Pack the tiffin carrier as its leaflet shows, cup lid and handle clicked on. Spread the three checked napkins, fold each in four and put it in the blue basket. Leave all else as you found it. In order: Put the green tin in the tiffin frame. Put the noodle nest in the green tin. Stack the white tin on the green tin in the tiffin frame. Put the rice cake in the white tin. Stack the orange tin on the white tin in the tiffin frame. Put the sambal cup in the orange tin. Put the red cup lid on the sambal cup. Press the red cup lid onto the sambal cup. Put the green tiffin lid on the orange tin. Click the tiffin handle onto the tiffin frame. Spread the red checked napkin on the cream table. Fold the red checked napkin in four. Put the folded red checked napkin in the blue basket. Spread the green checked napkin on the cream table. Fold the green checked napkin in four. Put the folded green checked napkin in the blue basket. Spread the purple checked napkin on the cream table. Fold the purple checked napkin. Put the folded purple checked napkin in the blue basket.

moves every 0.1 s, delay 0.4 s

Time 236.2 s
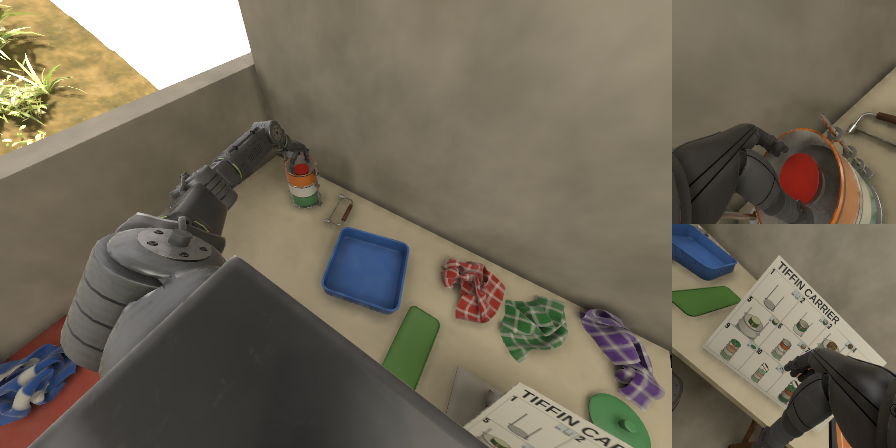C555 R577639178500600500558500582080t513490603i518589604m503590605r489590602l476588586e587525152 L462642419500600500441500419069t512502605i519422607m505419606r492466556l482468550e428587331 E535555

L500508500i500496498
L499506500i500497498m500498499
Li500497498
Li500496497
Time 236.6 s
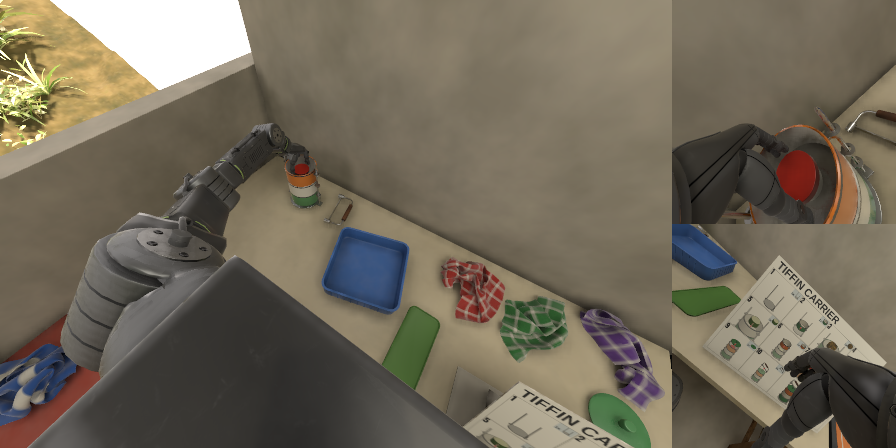C555 R578639178500600500558500582080t513490603i518589604m503590605r489590602l476588586e587525152 L462644419500600500441500420069t512502605i520422607m505420606r492466556l482468550e429588331 E535555

Li501495497
L500501500i501498498m500497500
hold
Li500503500m500499500
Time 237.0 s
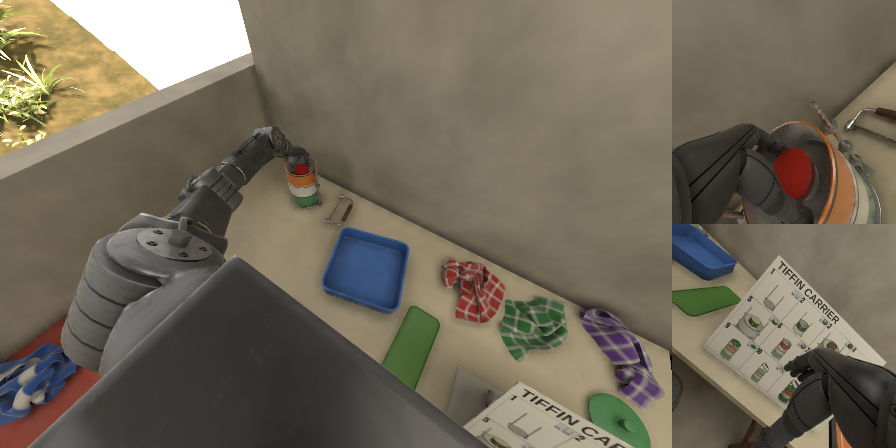C555 R578639178500600500558500582080t513490603i518589604m503590605r489590602l476588586e587525152 L461646419500600501441501420069t512502605i519422607m505421605r492466556l482468550e430588331 E535555

Lt500496500i500506500m500505500
Li500506500
Li500506500m500505500
Lt500497499i500506500m500505500
Lt500497500i500506500m500505500
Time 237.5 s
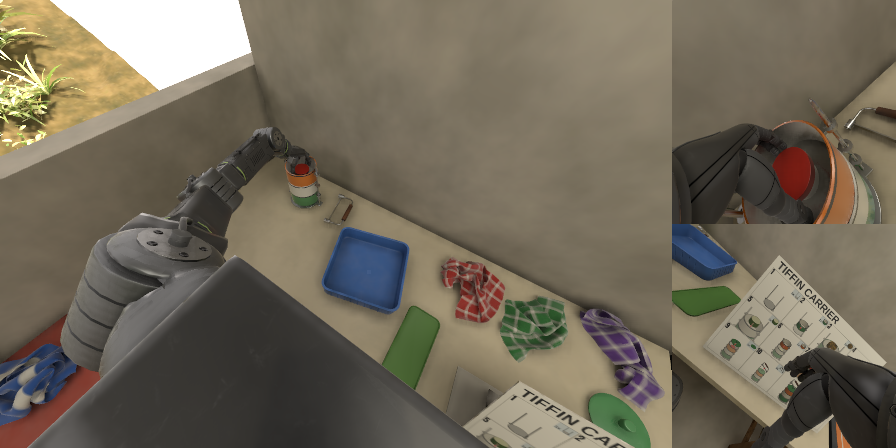C555 R578639178500600500558500582080t513490603i518589604m503590605r489590602l476588586e587525152 L461646419500600501441501420070t512502605i520420605m506420605r492466556l482468550e430588331 E535555

Lt500496500i500501500m500505500
Lt500501500m500505500
Lt500494500i499503500m500501500
Lt501489500i499505500m500503499r500500498l501499498
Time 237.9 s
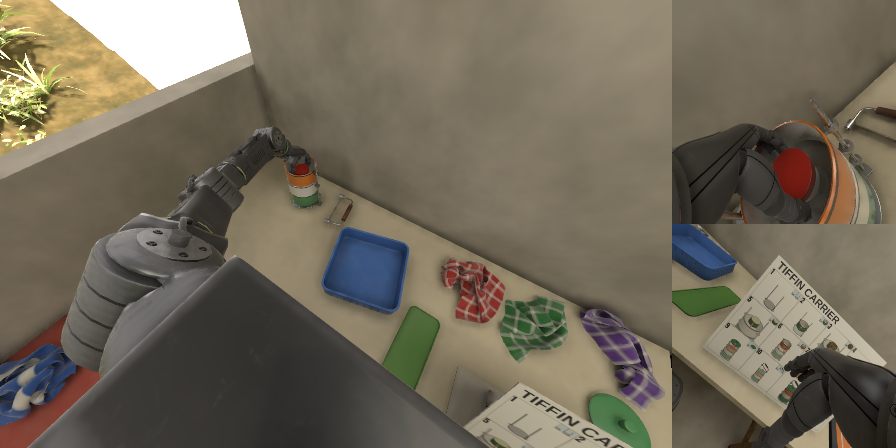C555 R577639178500600500558500582080t513490603i518589604m503590605r489590602l476588586e587525152 L462647419500600500441500419058t512498604i520427605m506427605r492466556l482468550e430588331 E535555

Lt501487500i499505500
Li500506500m500505499r500500497
Lt500489500l500500498
Lr500500498
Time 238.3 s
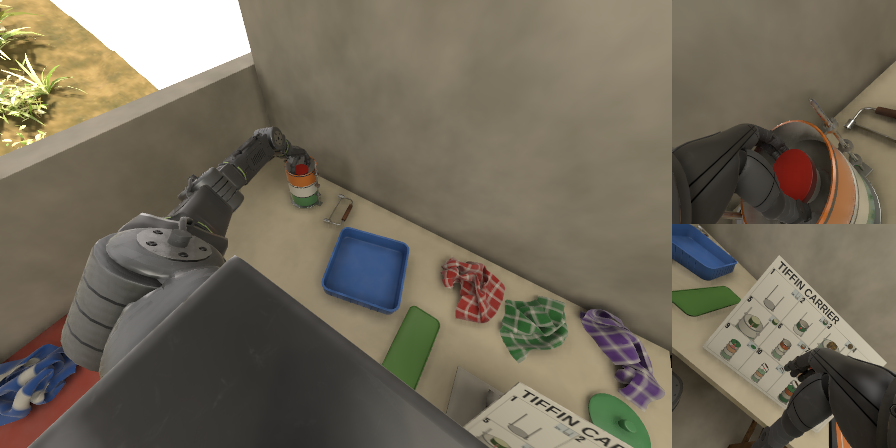C555 R577639178500600500558500582080t513490603i518589604m503590605r489590602l476588586e587525152 L462647419500600500441500419057t512498604i520428605m506429605r492466555l482467549e430588331 E535555

Lr500500498l500500498
hold
Lr500500498l500499498
hold
Lr500500498l500499498
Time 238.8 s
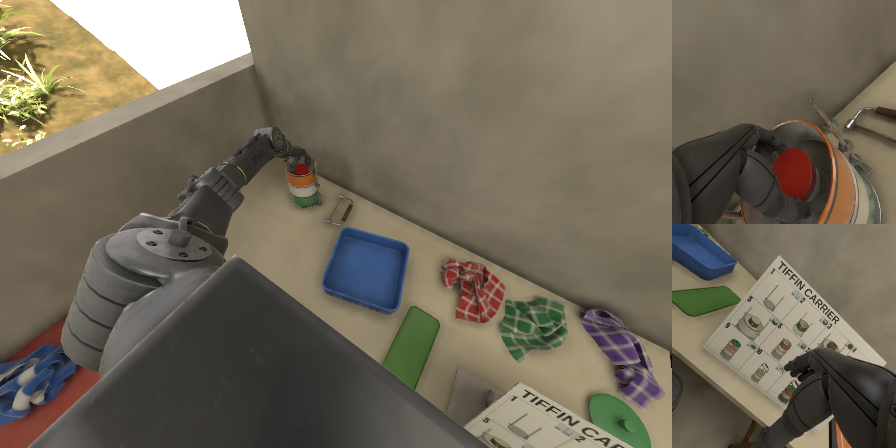C555 R577639178500600500558500582080t513490603i518589604m503590605r489590602l476588586e587525152 L462647419500600500441500419056t512497604i520428605m506429605r492466552l482467546e430588331 E535555

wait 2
L500498499r499499499l500499499
L500496499
L499495499
L499494499
L499494499t501490500r500499499
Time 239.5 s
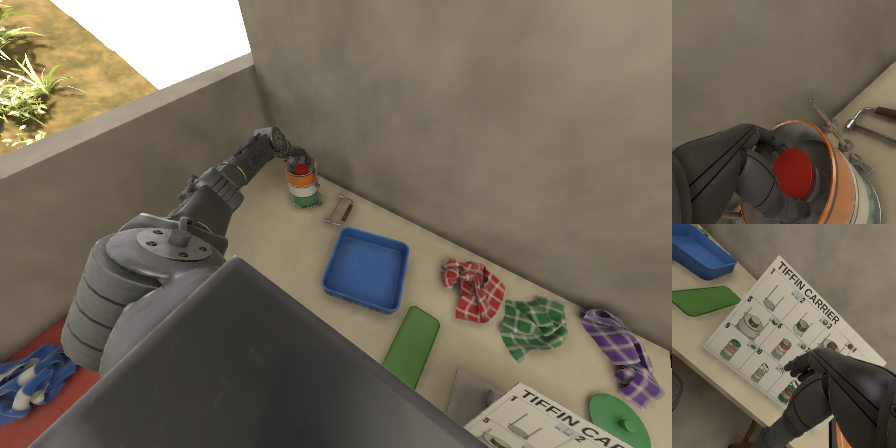C555 R577639178500600500558500582080t513490603i518589604m503590605r489590602l476588586e587525152 L462647419500600500441500419056t512497604i520428605m506429605r492466549l482465543e430588331 E535555

L500494499
hold
hold
hold
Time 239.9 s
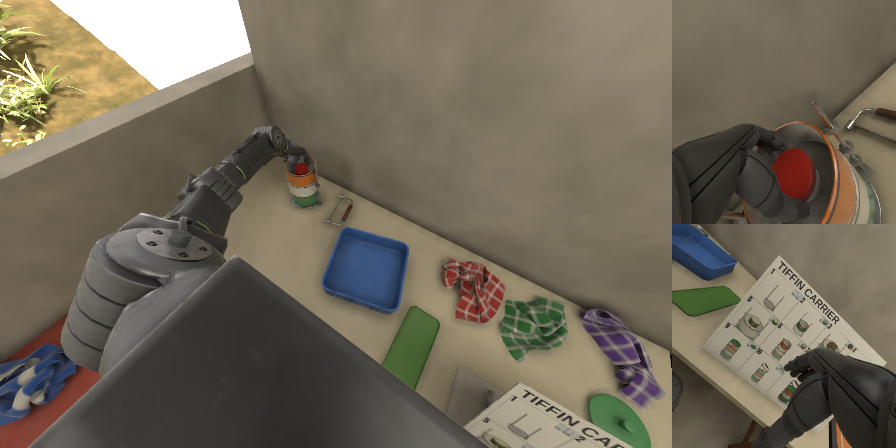C555 R577639178500600500558500582080t513490603i518589604m503590605r489590602l476588586e587525152 L462645419500600500441500419056t512497604i520428605m506429605r491465548l482465543e430588331 E535555

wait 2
L499499499
hold
L498500498
hold
L498501497
L498502498
L499502498
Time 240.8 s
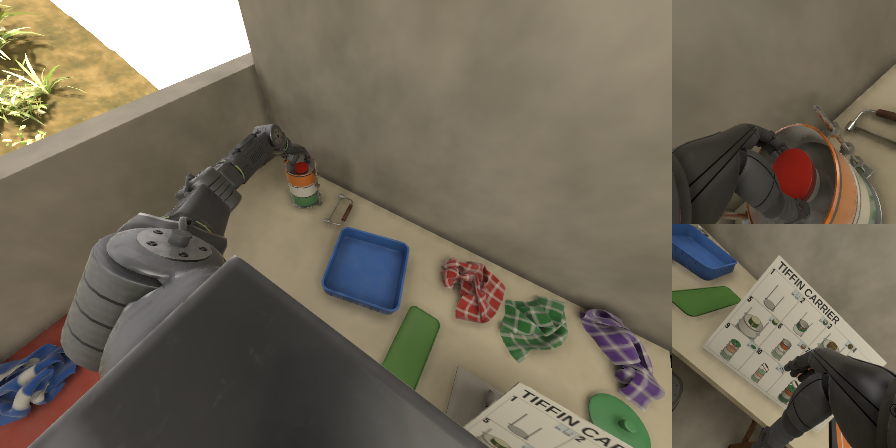C555 R577639178500600500558500582080t513490603i518589604m503590605r489590602l476588586e587525152 L462644419500600500441500419056t512497604i520428605m506429605r491465547l482465543e429588331 E535555

L499502499
L499502499
L499503499
L500503499
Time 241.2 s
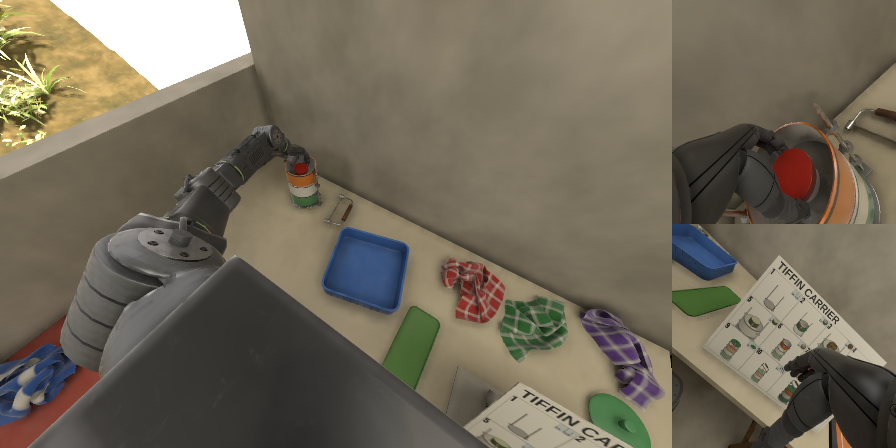C555 R578639178500600500558500582080t513490603i518589604m503590605r489590602l476588586e587525152 L461645419500600500441500419056t512497604i520428605m506429605r491465547l482465543e429588330 E535555

L500503499
L500502499
L500502498
L500499499
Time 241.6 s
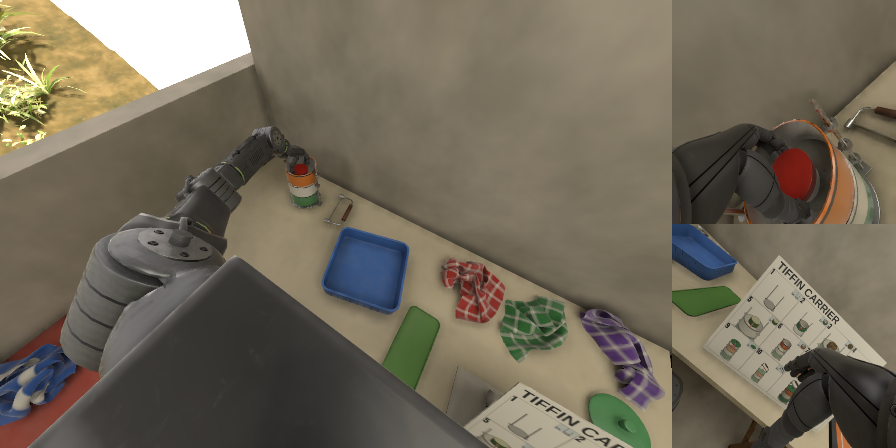C555 R577639178500600500558500582080t513490603i518589604m503590605r489590602l476588586e587525152 L461646419500600500441500419056t512497604i520428605m506429605r491465547l482465543e429588330 E535555

Lt502489500i499506500r500499500
hold
hold
hold
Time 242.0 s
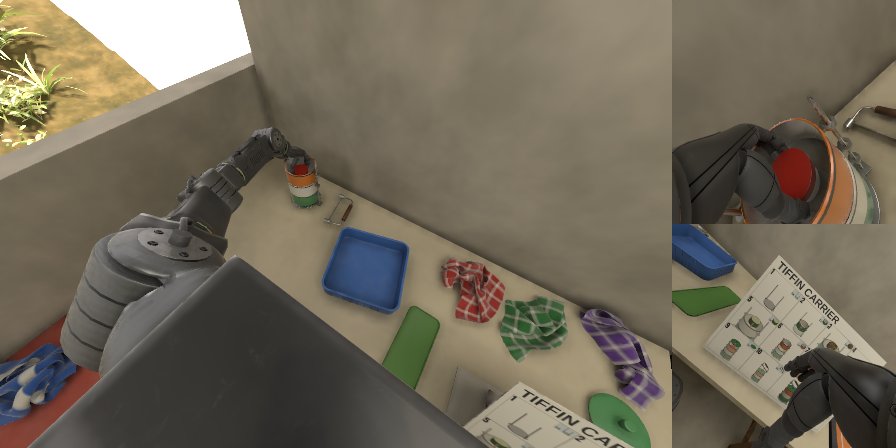C555 R577639178500600500558500582080t513490603i518589604m503590605r489590602l476588586e587525152 L461647419500600500441500419056t512497604i520428605m506429605r491465547l482465543e430589331 E535555

hold
Lt500490500
Lt500495500i500503500m500502500
Lt500501500i500499500m500499500
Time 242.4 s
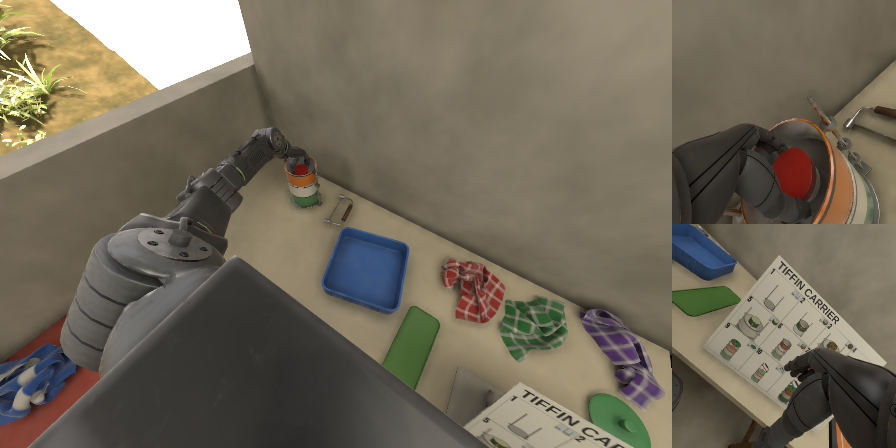C555 R577639178500600500558500582080t513490603i518589604m503590605r489590602l476588586e587525152 L461647419500600500441500419060t513499604i520427605m506427605r491464547l482465543e430589330 E535555

hold
Lt500501500i500498500m500498500
Lt500502500i500498500m500498500
Lt500503500i500496500m500496500
Lt500504500i500494500m500493500r500500502l500501501
Lt500501500r500502505l501502504
Lr500501503l500501503
Lr500502505l500501505
Lr500501504
Ll501501503
hold
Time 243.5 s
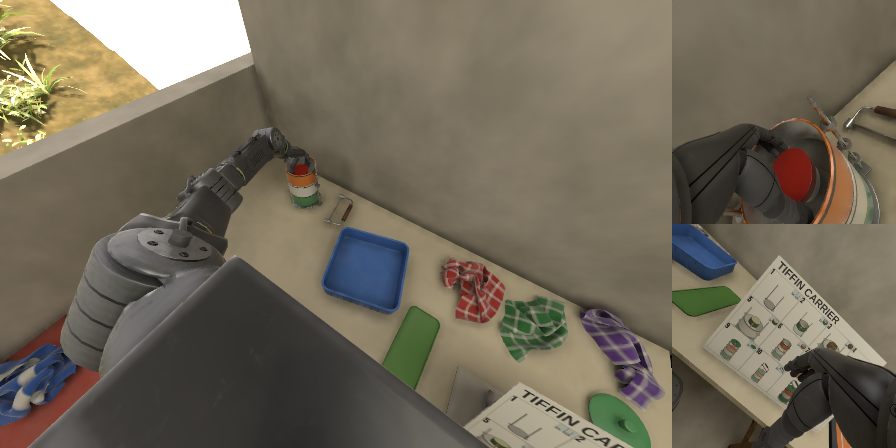C555 R577639178500600500558500582080t513490603i518589604m503590605r489590602l476588586e587525152 L461647419500600500441500419069t513502604i520421605m506421605r492465550l482466545e430589330 E535555

Lr500500501
Ll500500501
hold
L499498499
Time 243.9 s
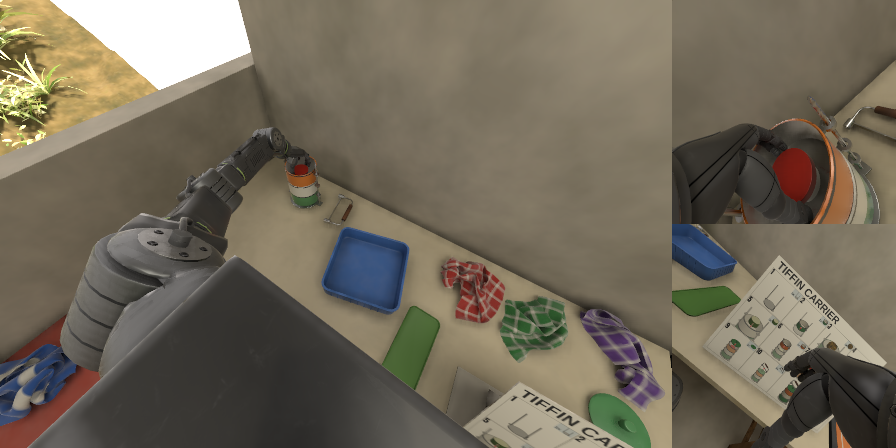C555 R577639178500600500558500582080t513490603i518589604m503590605r489590602l476588586e587525152 L461647419500600500441500419069t513502604i520421605m506420605r492466555l482467550e430589330 E535555

L500492498
L500485499
L499474499500501500500
L498468498
L496467493
L494471487500501500500
L489479478500502500500
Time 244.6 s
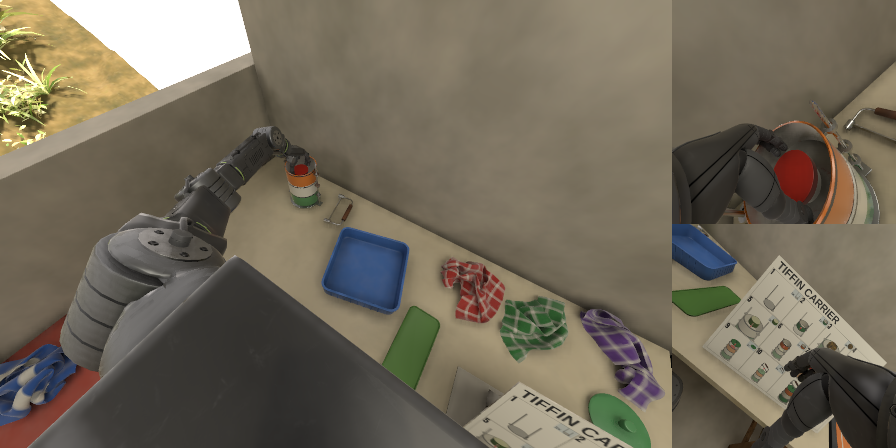C555 R577639178500600500558500582080t513490603i518589604m503590605r489590602l476588586e587525152 L461644419500600500441500419069t513502604i520421605m506420605r492466555l482467550e428587330 E535555

L486486470500503500500
L483491465499504500500
L483492463499504500500
L483493463499504500500
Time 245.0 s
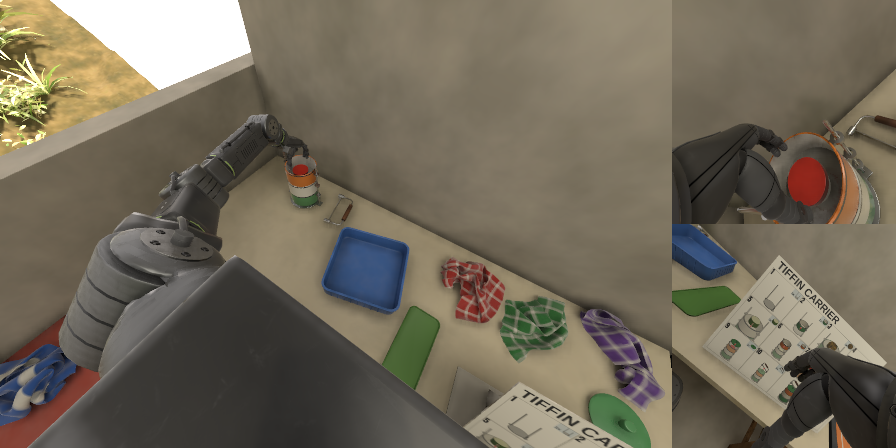C555 R577639178500600500558500582080t513490603i518589604m503590605r489590602l476588586e587525152 L460634416500600500440500420069t513502604i520421605m506420605r492466555l482467550e420584328 E535555

L487493464499504500500
L501494466499507500500
L514496468499509499500
L524497470500511499500
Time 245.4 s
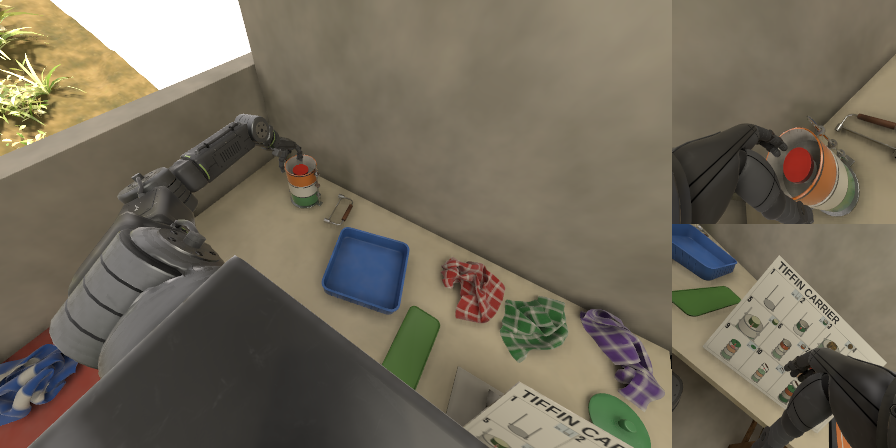C555 R578639178500600500558500582080t513490603i518589604m503590605r489590602l476588586e587525152 L454630404499600500436500423069t513502604i520421605m506420605r492466555l482467550e406579321 E535555

L527497471500511499500
L528497471500512500500e496491499
L528497471499512500500
L528497471499512500500
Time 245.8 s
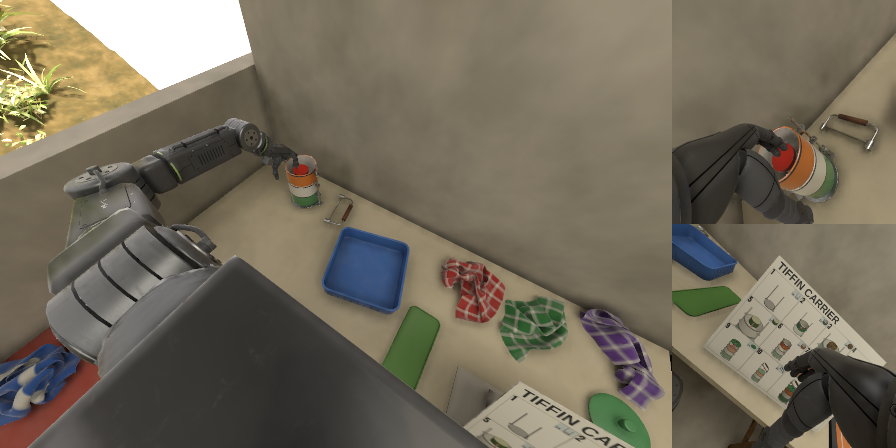C555 R578639178500600500558500582080t513490603i518589604m503590605r489590602l476588586e587525152 L455629395499600500431500428069t513502604i520421605m506420605r492466555l482467550e399572317 E535555

L528497471499511500500
L527497471500511500500
L526497472500511499500
L523497477500509499500
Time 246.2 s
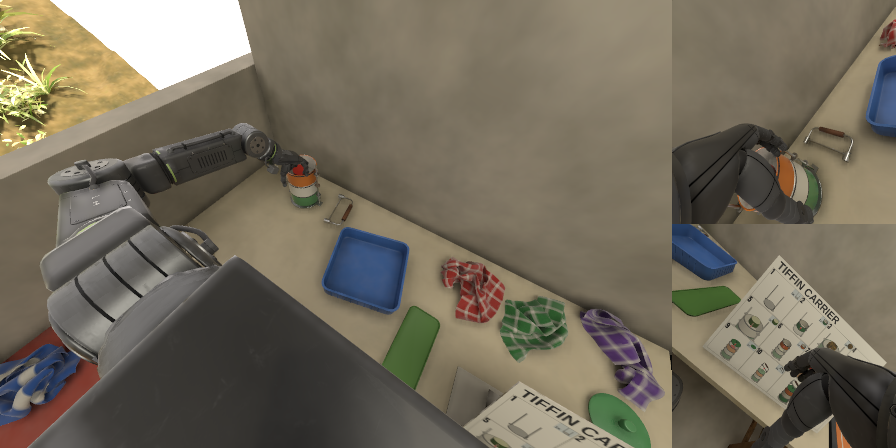C555 R578639178500600500558500582080t513490603i518589604m503590605r489590602l476588586e587525152 L465628385499600500422500438069t513502604i520421605m506420605r492466555l482467550e398570317 E535555

L518498482499507499500
L511498489
L504499494500502500500
L501500498500501500500
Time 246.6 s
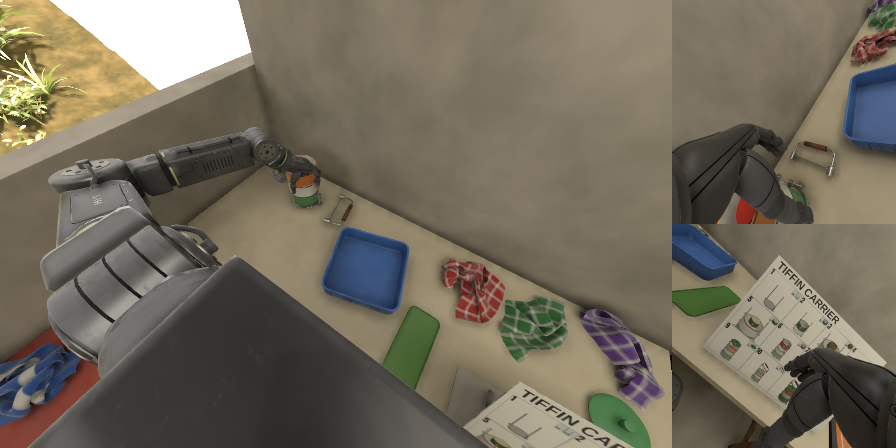C555 R578639178500600500558500582080t513490603i518589604m503590605r489590602l476588586e587525152 L473627376499600500414500448069t513502604i520421605m506420605r492466555l482467550e398571317 E535555

hold
hold
hold
B501499497
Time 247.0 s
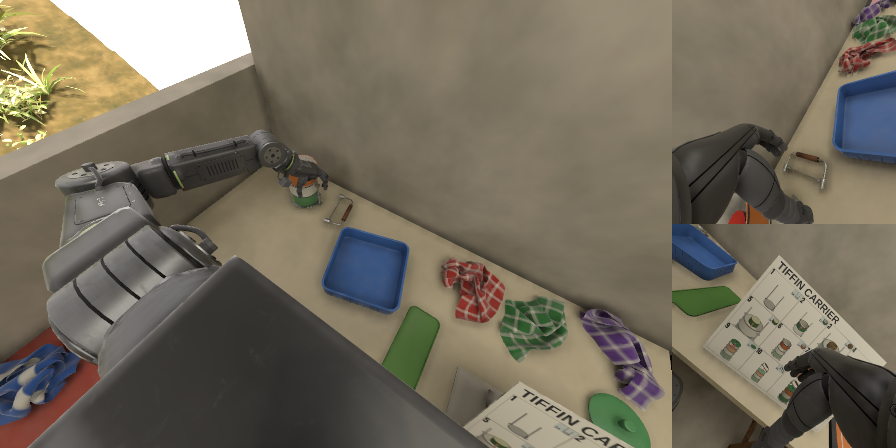C555 R578639178500600500558500582080t513490603i518589604m503590605r489590602l476588586e587525152 L477627372500600500412500452069t513502604i520421605m506420605r492466555l482467550e399571317 E535555

B502496489
L500499499 B504491479
B506486468
B508482458
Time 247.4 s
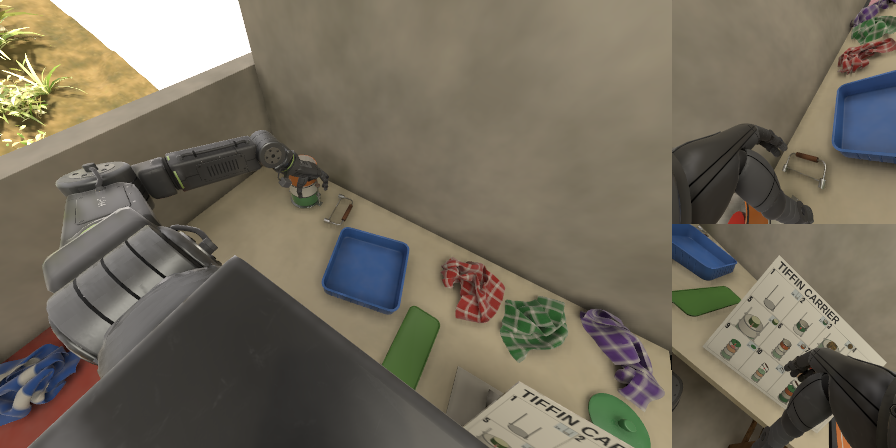C555 R578639178500600500558500582080t513490603i518589604m503590605r489590602l476588586e587525152 L477627372500600500412500453069t513502604i520421605m506420605r492466555l482467550e399572317 E535555

B510478448
B511475440
B512472433
B512470427
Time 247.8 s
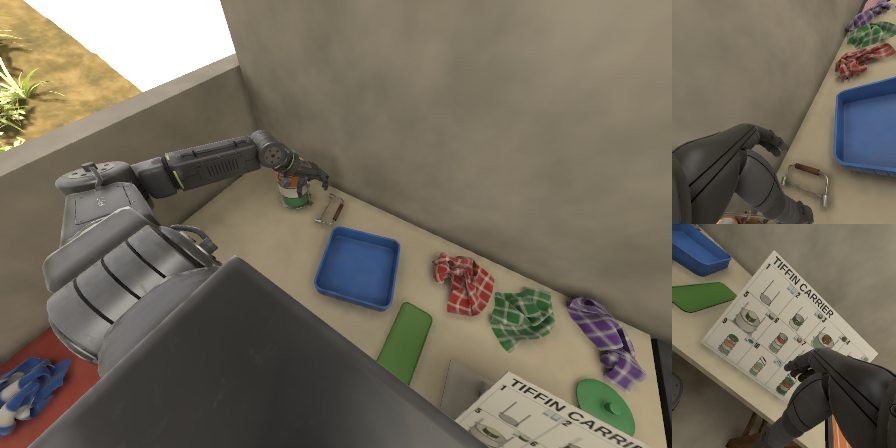C555 R578639178500600500558500582080t513490603i518589604m503590605r489590602l476588586e588525150 L478627372500600500412500453069t513502604i520421605m506420605r492466555l482467550e403572318 E535555

B513468423
B514467421
B514466419
B514466419
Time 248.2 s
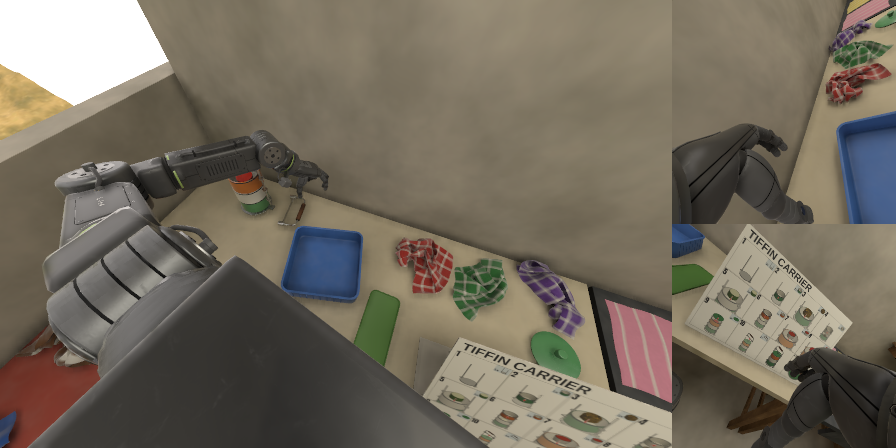C555 R578639178500600500558500582080t513490603i518589604m503590605r489590602l476588586e587525148 L477627372500600500412500453069t513502604i520421605m506420605r492466555l482467550e403572319 E535555

B513467421
B513468425
B512470430
B511473436
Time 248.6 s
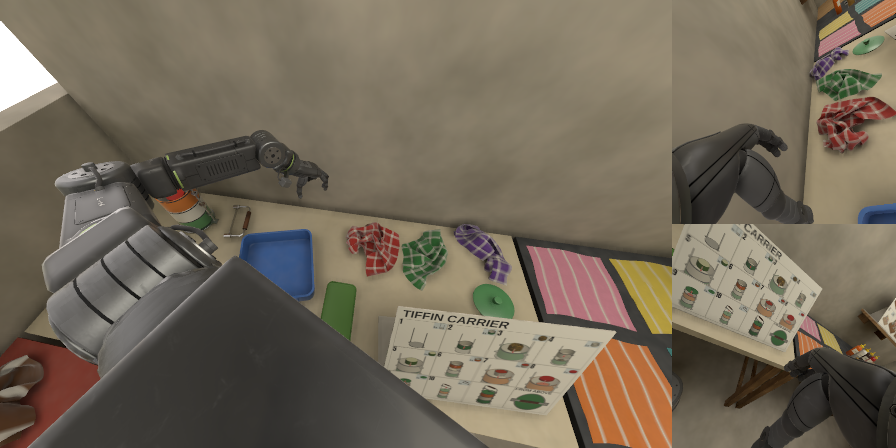C555 R577639178500600500558500582080t513490603i518589604m503590605r489590602l476588586e587525148 L477627372500600500412499453069t513502604i520421605m506420605r492466555l482467550e403572319 E535555

B510476443
B509480451
B508484461
B506488471
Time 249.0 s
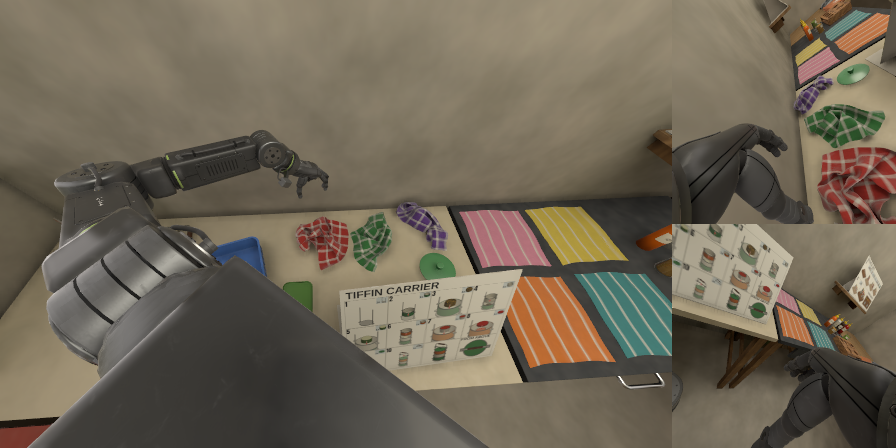C555 R577639178500600500558500582080t513490603i518589604m503590605r489590602l476588586e586525149 L477627372499600500412499453069t513502604i520421605m506420605r492466555l482467550e402571319 E535555

B503493482
B501497492
hold
hold
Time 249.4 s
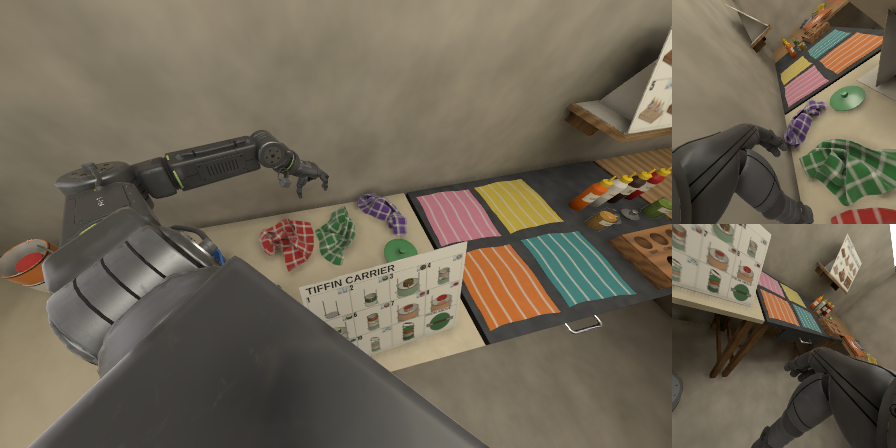C555 R577639178500600500558500582080t513490603i518589604m503590605r489590602l476588586e586525152 L477627372499600500412499453069t513502604i520421605m506420605r492466555l482467550e398572317 E535555

hold
hold
hold
hold
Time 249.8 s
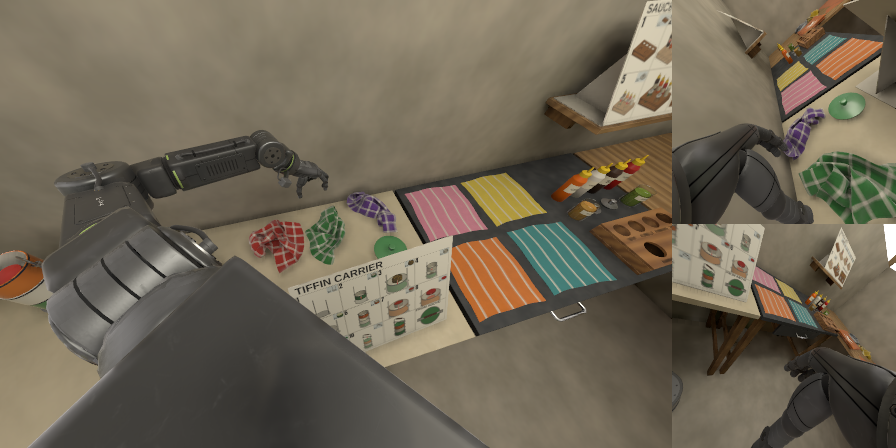C555 R578639178500600500558500582080t513490603i518589604m503590605r489590602l476588586e587525152 L477627372500600500412500453069t513502604i520421605m506420605r492466555l482467550e399572317 E535555

hold
hold
E492501
E468504
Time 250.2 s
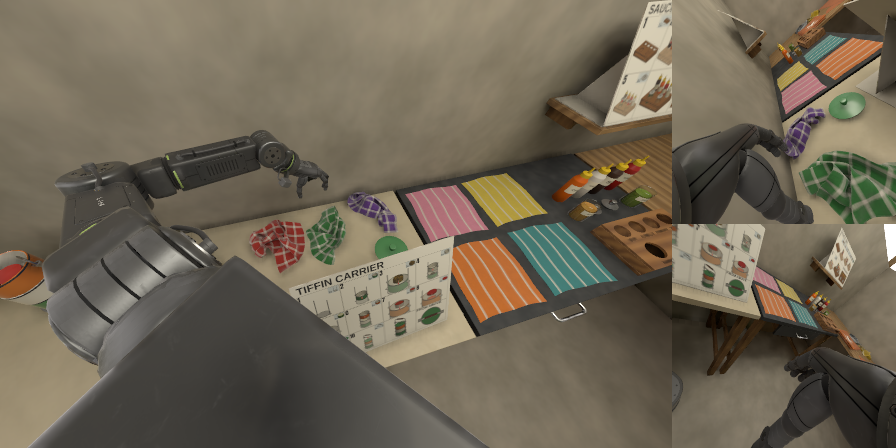C555 R577639178500600500558500582080t513490603i518589604m503590605r489590602l476588586e587525152 L477627372500600500412500453069t513502604i520421605m506420605r492466555l482467550e399572317 E535555

E438507
E415510
E412510
E433508
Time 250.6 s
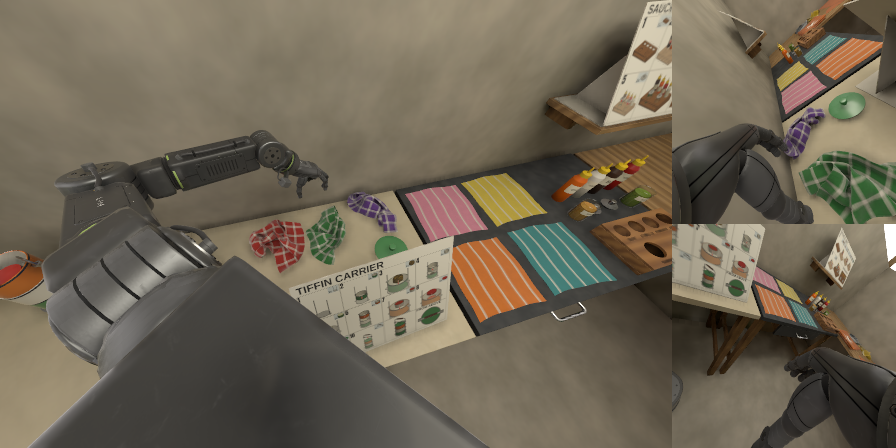C555 R578639180500600500556500583080t513490603i518589604m503590605r489590602l476588586e589525153 L475627372500600500413500451069t513502604i520421605m506420605r492466555l482467550e397572316 E534555

hold
hold
hold
hold
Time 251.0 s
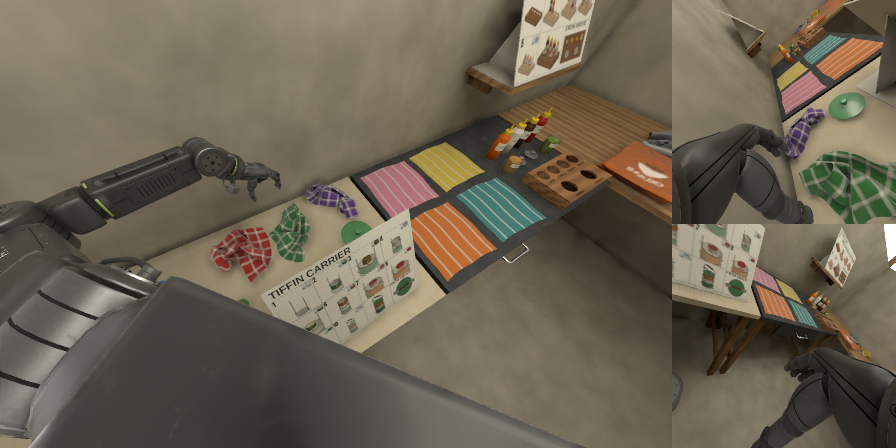C557 R592639210500600500527500596080t513490603i518589604m503590605r489590602l476588586e609525189 L432626359500600500433500426069t513502604i520421605m506420605r492466555l482467550e376571280 E515557

hold
hold
L501500500t500498500i500501500m500501500
L506502501t500493500i500506500m500505500
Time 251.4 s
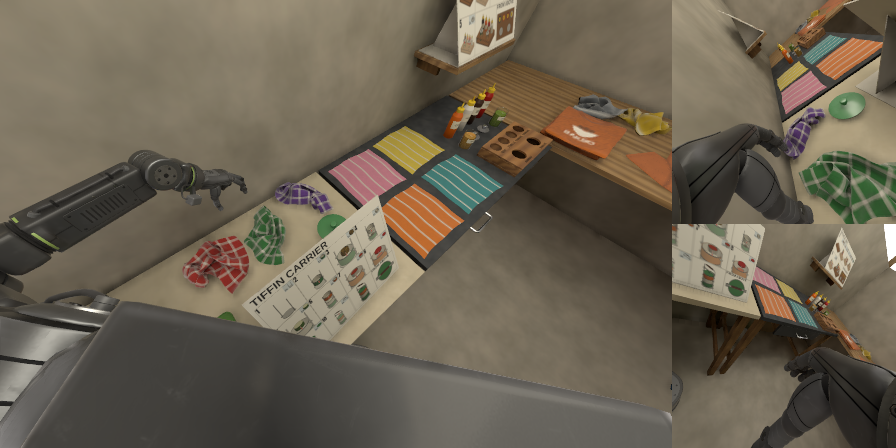C558 R593638219500600500518500598080t513490603i518589604m503590605r489590602l476588586e613525199 L421626353500600500440500420069t513502604i520421605m506420605r492466555l482467550e373571270 E510558

L513504503500501500500
L523508506500502500500t500493500i500506500m500505500
L532511508500503500500i500504500m500505500
L537513509500504500500t500495500m500502500
L539513510501504500500t500491500i500505500m500504500r500500498l500500498
L539513510501504500500t500498500i500501500m500501500r500499500l501500500
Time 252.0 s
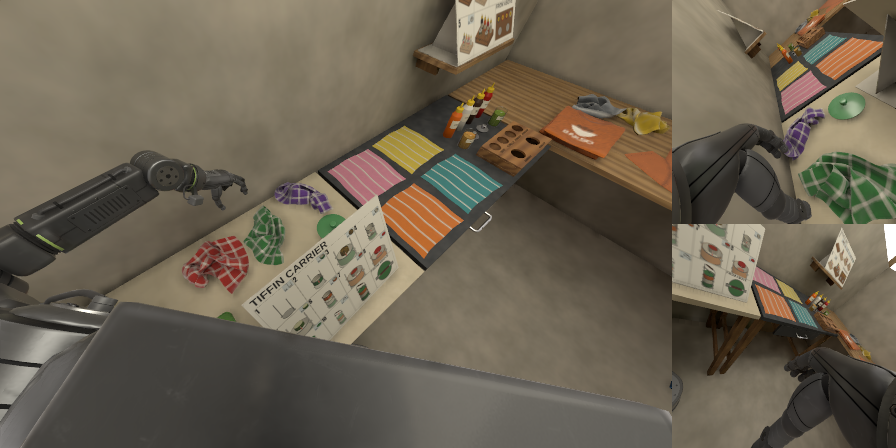C558 R593638219500600500518500598080t513490603i518589604m503590605r489590602l476588586e613525199 L423627353500600500440500420058t513496604i520426605m506424605r492466555l482467550e375575271 E510558

L539513510500504500500t500502500m500501500r500500501
L538513509500504500500r500500501l500500501
L539513509500504499500
L538513509501503499500
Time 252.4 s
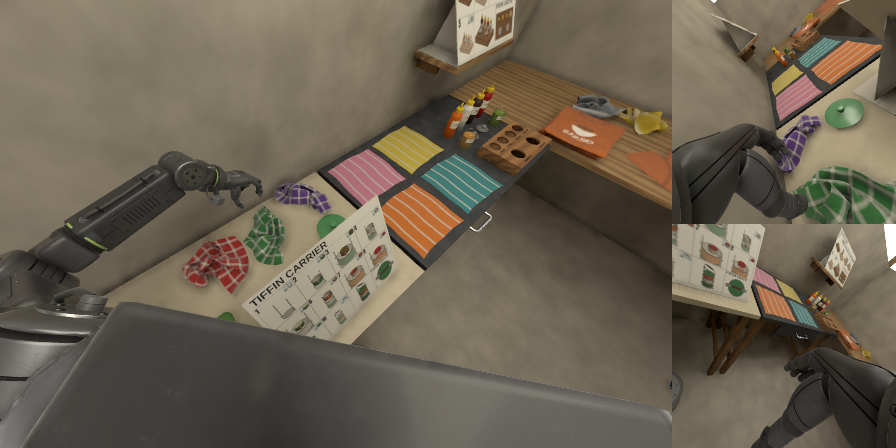C558 R593638219500600500518500598080t513490603i518589604m503590605r489590602l476588586e613525199 L435632356500600500436499423046t513488604i520431605m506429605r492466555l482467549e382586277 E510558

L539513510501503500500
L538513510501504500500
L538514509500504500500
L538513509500504500500
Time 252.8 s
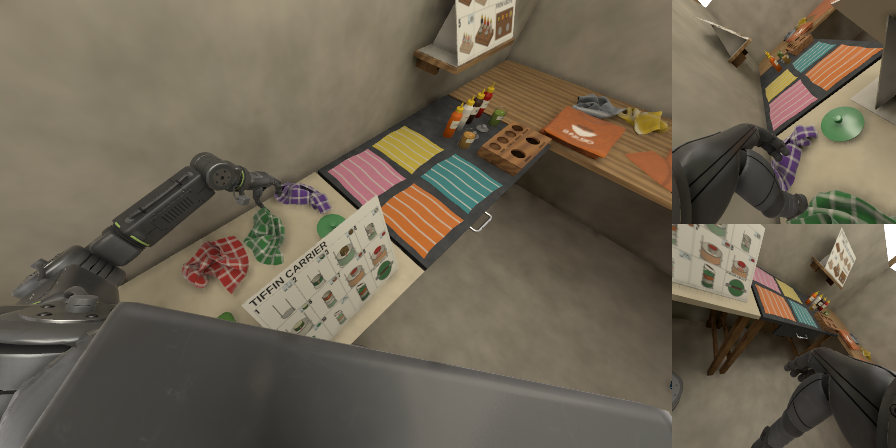C558 R593638219500600500518500598080t513490603i518589604m503590605r489590602l476588586e613525199 L448636360500600499433499426050t513492604i520430605m506429605r492466556l482467550e391594283 E510558

L537513509500503500500
L532511508501503500500
L525508505
L514505503
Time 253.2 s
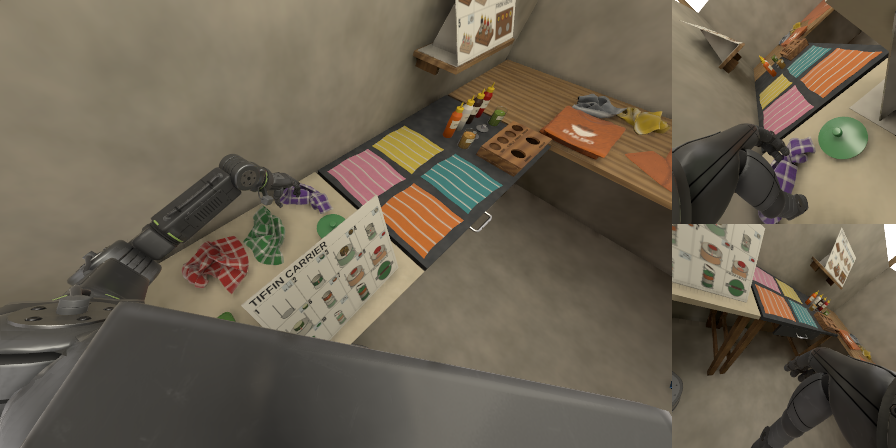C558 R593639219500600500518500598080t513490603i518589604m503590605r489590602l476588586e613525199 L461641363500600499430499429050t513492604i520430605m506429605r492466556l482467550e401600289 E510558

hold
L501500499
hold
hold
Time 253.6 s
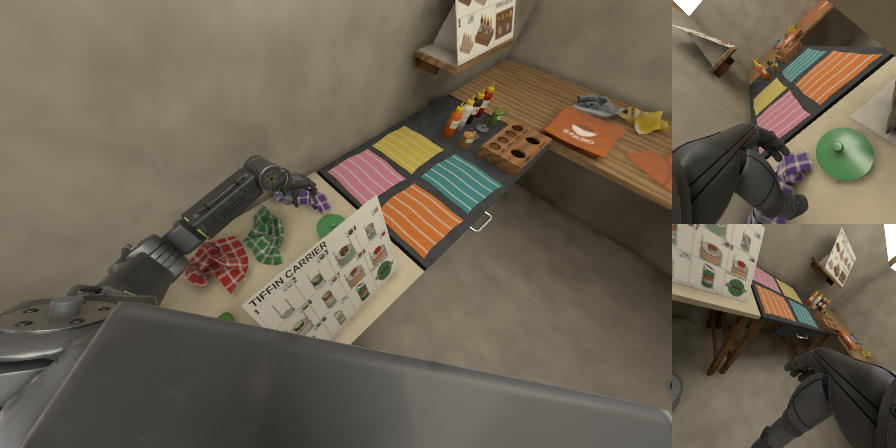C558 R593639219500600500518500598080t513490603i518589604m503590605r489590602l476588586e613525199 L471645366500600500428499431050t513492604i520430605m506429605r492466556l482467550e408602292 E510558

hold
Le496494503
Le489484509
L499499500e484475514
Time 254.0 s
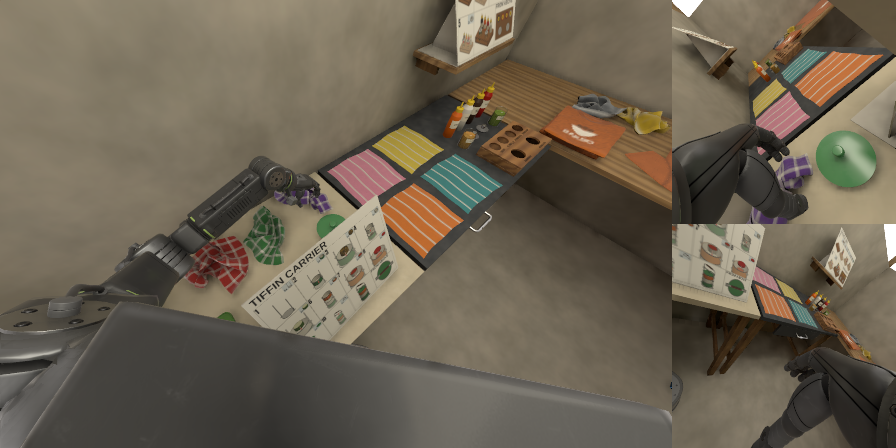C558 R593639219500600500518500598080t513490603i518589604m503590605r489590602l476588586e613525199 L472645366500600500428500431050t513492604i520430605m506429605r492466556l482467550e409603293 E510558

Le482470517
Le484468517
Le486467517
Le489468516
L498500499
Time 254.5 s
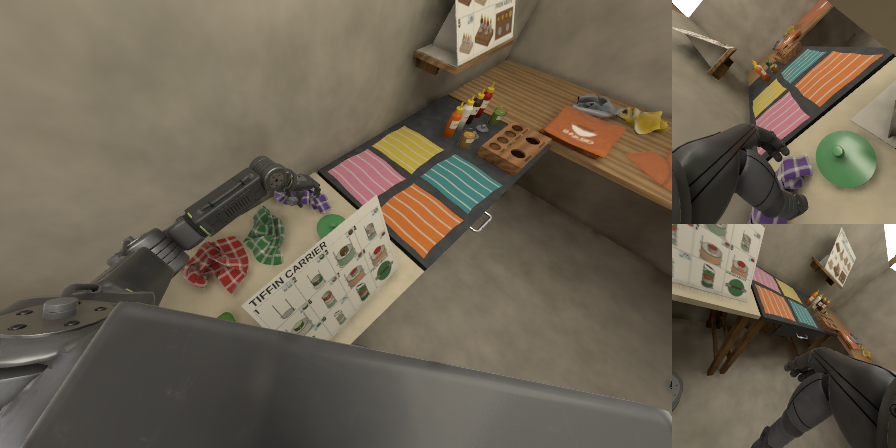C558 R593639219500600500518500598080t513490603i518589604m503590605r489590602l476588586e613525199 L473645366499600500428500431050t513492604i520430605m506429605r492466556l482467550e405596297 E510558

Le496486506
hold
L499499499
hold
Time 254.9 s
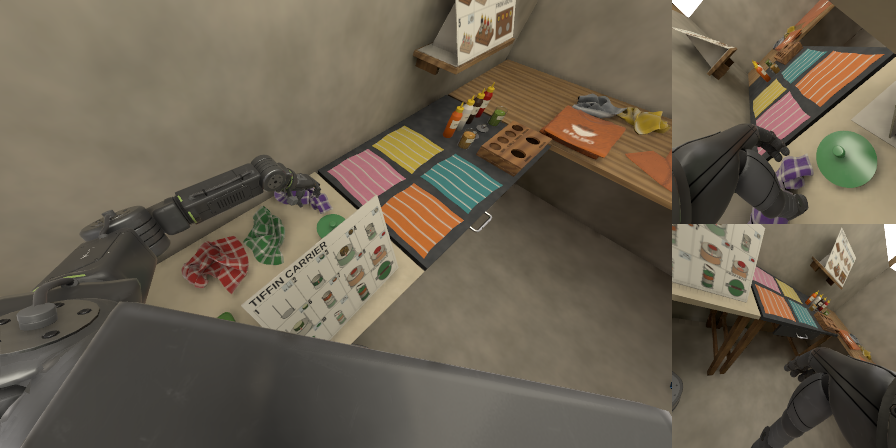C558 R593638219500600500518500598080t513490603i518589604m503590605r489590602l476588586e613524199 L473645366499600500428500431050t513492604i520430605m506429605r492466556l482467550e401586302 E510558

hold
L504504498
L510510497
L518519495500501500500
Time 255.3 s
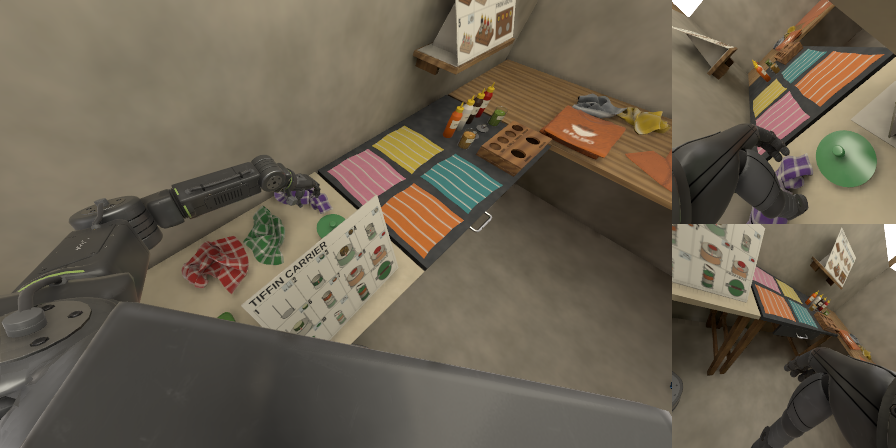C558 R593638219500600500518500598080t513490603i518589604m503590605r489590602l476588586e613525199 L472645366500600500428500431050t513492604i520430605m506429605r492466556l482467550e401584302 E510558

L524525494
L528529494
L529530494
L529530494500500499500
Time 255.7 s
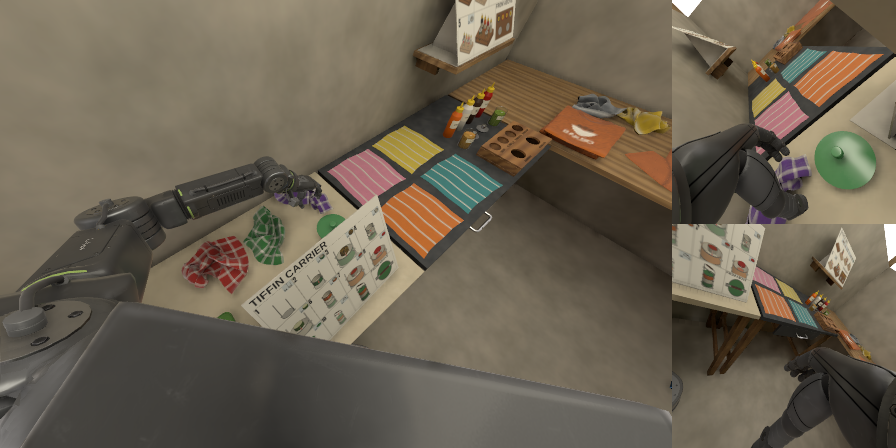C558 R593638219500600500518500598080t513490603i518589604m503590605r489590602l476588586e613525199 L475648366500600500428500431050t513492604i520430605m506429605r492466556l482467550e403586303 E510558

L528530493
L524526494
L519520495
L511512497
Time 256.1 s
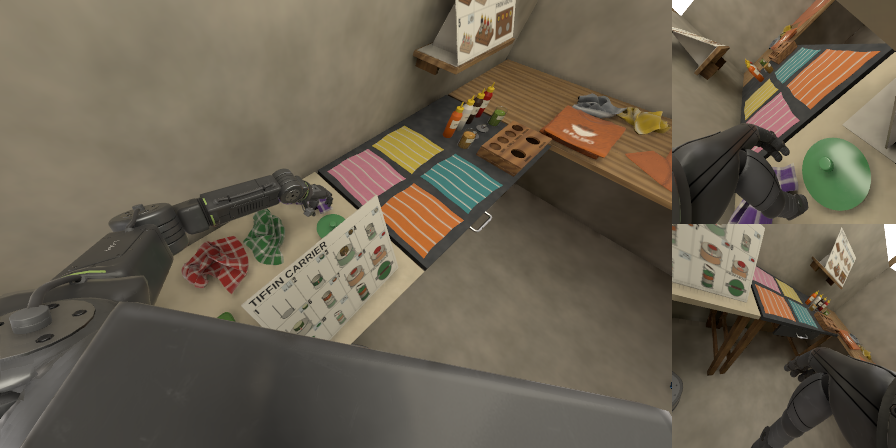C558 R593638219500600500518500598080t513490603i518589604m503590605r489590602l476588586e613524199 L485658364500600500427500432050t513492604i520430605m506429605r492466556l482467550e411593304 E510558

L505505498
hold
hold
hold
